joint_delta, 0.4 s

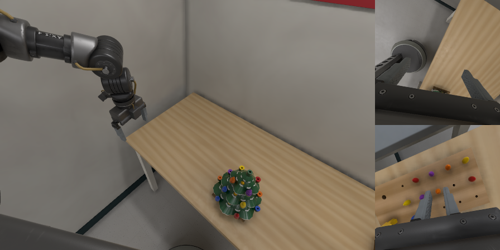R joints 62 78 -125 88 -43 -16 -128, 191 -683 63, -22 -27 -94, -77 64 0, 25. L joints 114 38 -126 110 -64 11 49, 500 300 338, 0 0 -100, 94 -34 0, 110. Torso joints 938. Base. Camera 127 16 813, 66 13 -74, 19 -98 0

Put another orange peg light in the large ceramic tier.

R426464538456532509502484 L501501500502500500500500 B500500500
